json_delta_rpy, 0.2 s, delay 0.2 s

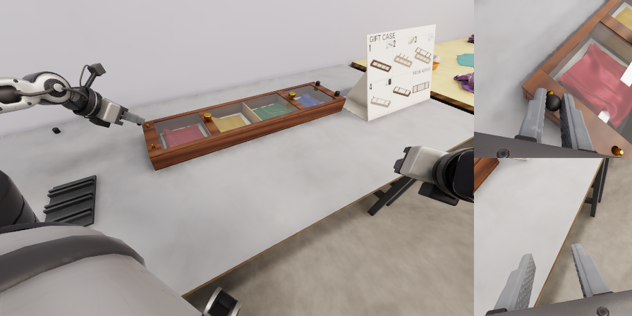R 499 -144 142, 75 0 -66, 0 -100 0, 42. L 380 547 100, 69 -5 -72, -7 -100 0, 17. Base. Head 30 45. Camera 110 41 418, 61 35 -71, 50 -87 0

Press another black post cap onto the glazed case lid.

{"left": {"position": {"x": 9.6, "y": -0.1, "z": -3.3}, "grip": 0.08}}
